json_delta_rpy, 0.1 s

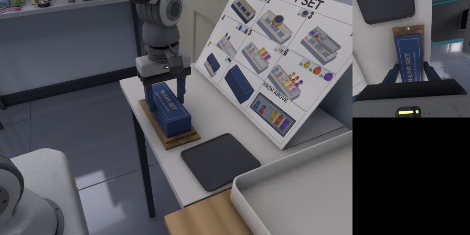R 425 139 53, 0 0 -100, -100 6 0, 66. Camera 225 -323 417, 34 69 -64, 89 -46 -2

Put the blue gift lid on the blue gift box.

{"arm": {"position": {"x": 0.0, "y": 0.0, "z": 11.0}, "grip": 0.82}}
